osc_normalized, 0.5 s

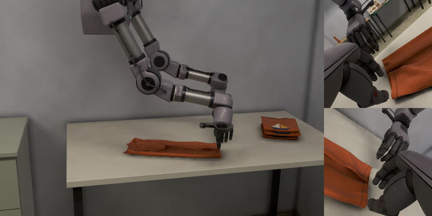R 484 -88 76, 3 26 -97, 11 96 26, 28, tips 15 25 124, 22 68 125, 5 68 125, -13 69 121, -33 69 109. L 487 73 76, 1 -26 -97, -6 96 -26, 28, tips 15 -26 125, 22 -68 126, 5 -68 125, -13 -69 122, -33 -69 110. Base. Camera 343 -1796 730, -6 96 -28, 100 7 1

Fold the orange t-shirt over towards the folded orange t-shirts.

[0.002, -0.001, -0.037, 0.000, 0.000, 0.000, 0.42, 0.000, 0.000, 0.000, 0.000, 0.000, 0.000, 0.000, 0.000, 0.000, 0.000, 0.000, 0.000, 0.000, 0.000, 0.000, 0.001, -0.001, -0.040, 0.000, 0.000, 0.000, 0.42, 0.000, 0.000, 0.000, 0.000, 0.000, 0.000, 0.000, 0.000, 0.000, 0.000, 0.000, 0.000, 0.000, 0.000, 0.000, 0.000, 0.000, 0.000]
